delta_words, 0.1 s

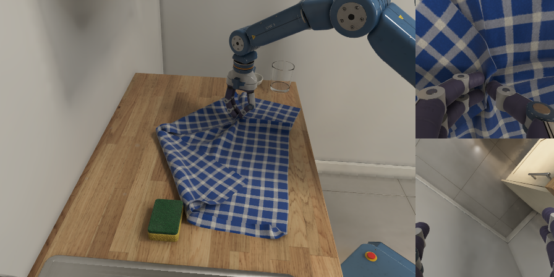R 533 419 1384, -4 100 -6, -79 -7 -61, 126, tips 0 -75 146, 12 74 147, -12 74 147. L 110 609 956, -1 100 0, 85 1 -53, 1, tips 0 10 146, 12 -8 147, -12 -8 147. Camera 646, 1 60 80, 100 -2 0

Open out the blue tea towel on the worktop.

R right 0t500500500i500500500m500500500 L right 6 down 13 away 7 tipaway 0 close 1t500488495i500510496m500510495
